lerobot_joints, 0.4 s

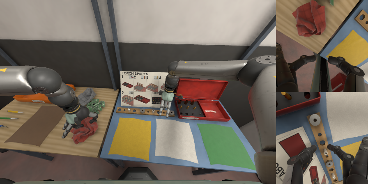R joints 102 30 -118 89 -70 17 -16, 553 -198 101, -10 2 -99, -95 28 10, 29, tips 0 -24 145, 23 103 129, 0 22 147, -23 102 129. L joints 132 58 -129 141 -74 12 -77, 362 275 194, 0 1 -100, 44 -90 -1, 28, tips 0 24 129, 23 -102 129, 0 -22 131, -23 -103 129. Torso joints 790. Base. Head 0 45. Camera 137 1 669, 70 0 -71, 0 -100 0
{"right_j1.pos": 102.3, "right_j2.pos": 30.3, "right_j3.pos": -118.2, "right_j4.pos": 88.6, "right_j5.pos": -70.4, "right_j6.pos": 16.6, "right_j7.pos": -16.1, "right_grip.pos": 23, "right_thumb_x.pos": 0.0, "right_thumb_y.pos": -24.1, "right_thumb_z.pos": 145.3, "right_index_x.pos": 23.0, "right_index_y.pos": 102.7, "right_index_z.pos": 129.2, "right_middle_x.pos": 0.0, "right_middle_y.pos": 22.2, "right_middle_z.pos": 146.5, "right_ring_x.pos": -23.0, "right_ring_y.pos": 102.4, "right_ring_z.pos": 129.3, "left_j1.pos": 132.1, "left_j2.pos": 58.2, "left_j3.pos": -128.5, "left_j4.pos": 140.6, "left_j5.pos": -73.7, "left_j6.pos": 12.0, "left_j7.pos": -77.0, "left_grip.pos": 22, "left_thumb_x.pos": 0.0, "left_thumb_y.pos": 24.0, "left_thumb_z.pos": 128.7, "left_index_x.pos": 23.0, "left_index_y.pos": -102.3, "left_index_z.pos": 129.4, "left_middle_x.pos": 0.0, "left_middle_y.pos": -21.9, "left_middle_z.pos": 131.0, "left_ring_x.pos": -23.0, "left_ring_y.pos": -102.8, "left_ring_z.pos": 129.0, "t1.pos": 789.8, "forward.pos": 0.0, "left.pos": 0.0, "turn_left.pos": 0.0, "pan.pos": 0.0, "tilt.pos": 45.0}

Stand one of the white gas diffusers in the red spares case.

{"right_j1.pos": 100.7, "right_j2.pos": 21.3, "right_j3.pos": -117.2, "right_j4.pos": 85.2, "right_j5.pos": -69.9, "right_j6.pos": 16.9, "right_j7.pos": -20.9, "right_grip.pos": 23, "right_thumb_x.pos": 0.0, "right_thumb_y.pos": -24.2, "right_thumb_z.pos": 145.2, "right_index_x.pos": 23.0, "right_index_y.pos": 101.9, "right_index_z.pos": 129.7, "right_middle_x.pos": 0.0, "right_middle_y.pos": 22.4, "right_middle_z.pos": 146.5, "right_ring_x.pos": -23.0, "right_ring_y.pos": 102.6, "right_ring_z.pos": 129.6, "left_j1.pos": 132.1, "left_j2.pos": 58.2, "left_j3.pos": -128.5, "left_j4.pos": 140.7, "left_j5.pos": -73.6, "left_j6.pos": 12.0, "left_j7.pos": -77.0, "left_grip.pos": 22, "left_thumb_x.pos": 0.0, "left_thumb_y.pos": 24.6, "left_thumb_z.pos": 129.5, "left_index_x.pos": 23.0, "left_index_y.pos": -102.2, "left_index_z.pos": 129.5, "left_middle_x.pos": 0.0, "left_middle_y.pos": -21.8, "left_middle_z.pos": 131.0, "left_ring_x.pos": -23.0, "left_ring_y.pos": -103.0, "left_ring_z.pos": 129.4, "t1.pos": 789.8, "forward.pos": 0.0, "left.pos": 0.0, "turn_left.pos": 0.0, "pan.pos": 0.0, "tilt.pos": 45.0}
